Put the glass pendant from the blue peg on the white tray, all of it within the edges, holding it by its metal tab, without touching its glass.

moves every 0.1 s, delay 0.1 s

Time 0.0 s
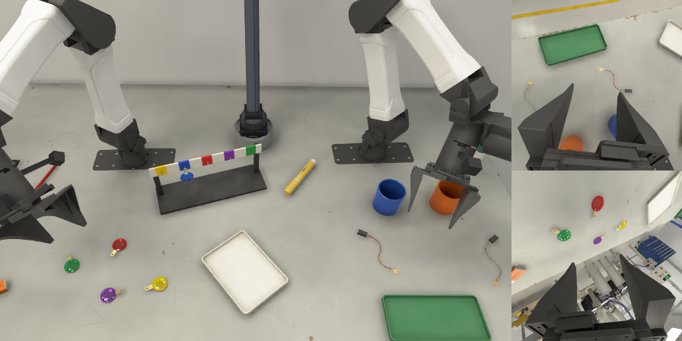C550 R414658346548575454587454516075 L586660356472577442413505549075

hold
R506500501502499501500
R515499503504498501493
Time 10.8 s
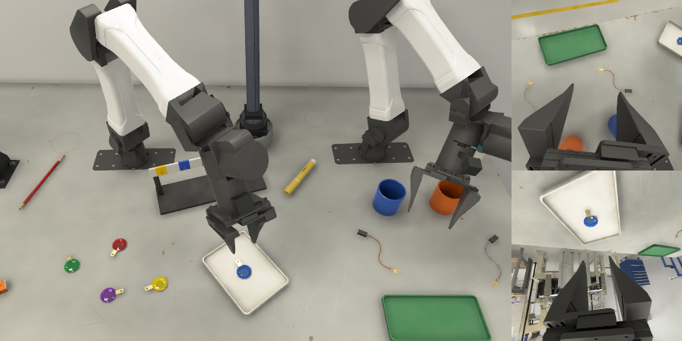C550 R497660341534578448588493547040 L586660356472577442413505549075

hold
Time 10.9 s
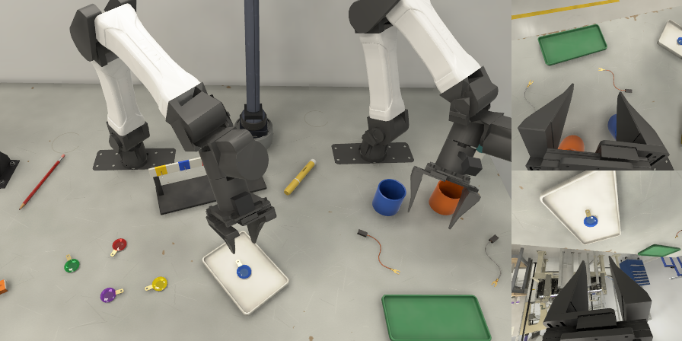C550 R497660341534578448588493547040 L586660356472577442413505549075

hold
hold
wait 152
done
